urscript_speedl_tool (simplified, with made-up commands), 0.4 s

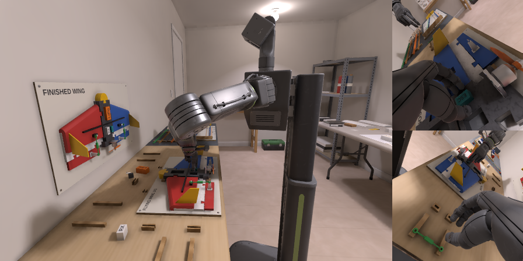R -22 307 1300, 0 100 0, -9 0 -100, 18, tips 13 24 105, 20 54 105, 5 54 105, -9 33 55, -18 33 50. L -20 377 844, 0 100 3, -8 3 -100, 28, tips 13 -18 105, 20 -59 106, 6 -59 105, -8 -35 53, -18 -34 48. Base. Camera 426, -1 23 97, 100 3 0

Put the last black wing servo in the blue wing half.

right: speedl(in_tool([0.000, 0.000, 0.000, 0.00, 0.00, 0.00]), a=5)
right: rq_move(198)
right: set_thumb([0.000, 0.000, 0.000])
right: set_index([0.000, 0.000, 0.000])
right: set_middle([0.000, 0.000, 0.000])
right: set_ring([0.000, 0.000, 0.000])
right: set_little([0.000, 0.000, 0.000])
left: speedl(in_tool([-0.091, 0.005, -0.062, -0.03, -0.11, -0.16]), a=5)
left: rq_move(142)
left: set_thumb([0.001, -0.005, 0.000])
left: set_index([0.000, 0.000, 0.000])
left: set_middle([0.000, 0.000, 0.000])
left: set_ring([0.000, 0.000, 0.000])
left: set_little([0.000, 0.000, 0.000])
set_base([0.000, 0.000, 0.000])
